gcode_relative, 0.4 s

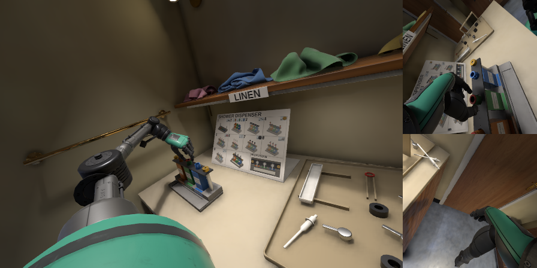R 448 -217 94, 0 0 -100, 100 1 0, 96, tips 15 -12 123, 21 106 124, 4 106 125, -13 107 122, -28 104 102. L 307 733 159, 22 15 -97, -60 80 -1, 18, tips 15 -24 124, 15 -70 126, 6 -44 73, -10 -40 66, -22 -39 59. Base. Head 67 9. Camera 176 86 439, 32 91 -27, 88 -39 -27

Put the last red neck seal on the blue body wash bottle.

T2 G91 G1 X-1.5 Y-13.5 Z30.1 A0.0 B0.0 C0.0 S22.4
T2 M100 (thumb) -0.1 2.4 0.0
T2 M100 (index) -0.1 -3.7 0.1
